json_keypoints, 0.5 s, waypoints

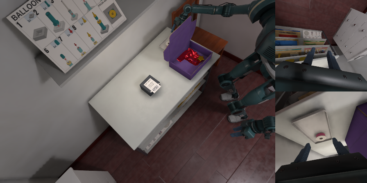R 536 -476 88, 52 33 -79, -53 85 1, 74. L 376 417 136, 57 -6 -82, 64 65 40, 40. Base. Camera 757 596 1247, 13 -45 -88, -97 11 -20
{"right": {"points": [474.1, -515.8, 182.7, 560.8, -515.6, 87.4, 511.4, -435.9, 88.8]}, "left": {"points": [307.2, 424.4, 234.4, 395.1, 436.8, 148.3, 356.7, 397.8, 124.2]}, "base": [0.0, 0.0, 0.000]}

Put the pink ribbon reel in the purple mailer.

{"right": {"points": [511.4, -495.0, 177.7, 601.7, -499.1, 85.9, 556.7, -416.8, 86.0]}, "left": {"points": [306.9, 424.9, 234.3, 394.8, 436.9, 148.3, 356.4, 398.0, 124.3]}, "base": [0.1, 0.0, 0.000]}
